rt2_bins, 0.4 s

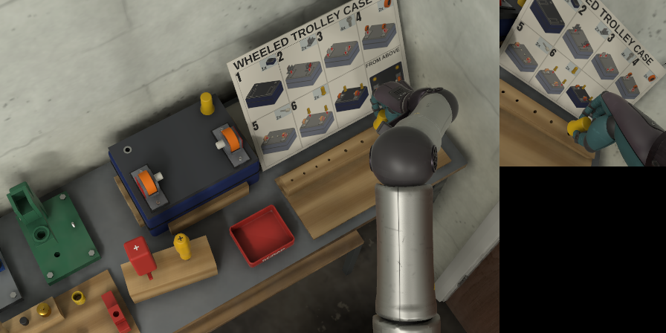R 656 -147 867, 1 0 -100, 94 35 1, 10, tips 15 28 124, 16 63 125, 6 44 64, -10 41 57, -21 41 52. Base. Camera -82 262 2330, 42 -6 -91, -17 -99 -1

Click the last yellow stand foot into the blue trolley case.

0 129 190 166 128 128 128 255 128 128 128 128 128 128 128 128 128 128 129 127 128 128 128 128 128 128
